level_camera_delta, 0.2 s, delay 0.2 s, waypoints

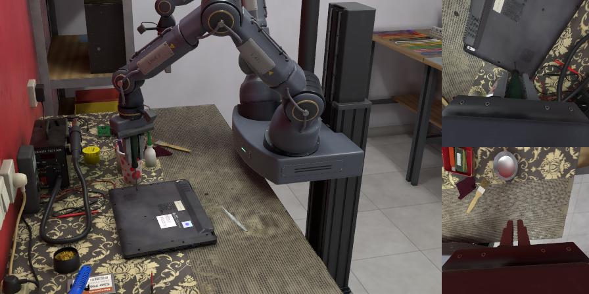R -186 514 1837, 0 100 0, -24 0 97, 8. L -235 620 1320, 0 100 0, -78 0 -63, 26. Base. Camera 747, 0 41 91, 100 -1 0

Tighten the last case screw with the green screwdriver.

R500500499500500500501 L500503500500590500474 B499500500
